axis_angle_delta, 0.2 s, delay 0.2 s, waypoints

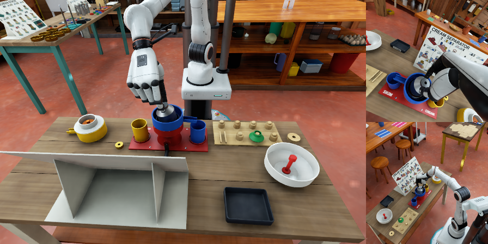R 597 -150 925, -2 22 -98, 100 -1 -2, 17, tips 21 38 176, 22 92 177, 9 62 93, -14 58 84, -30 58 76. Camera 1170 -40 1328, -76 -5 -65, -5 100 -2

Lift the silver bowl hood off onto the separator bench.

position: 0.0 0.0 3.0; gripper: 0.0; thumb: 0.1 1.3 -0.3; index: 0.1 -1.2 -0.3; middle: 0.0 0.2 -0.4; ring: -0.1 0.3 -0.4; little: 0.0 0.1 -0.3
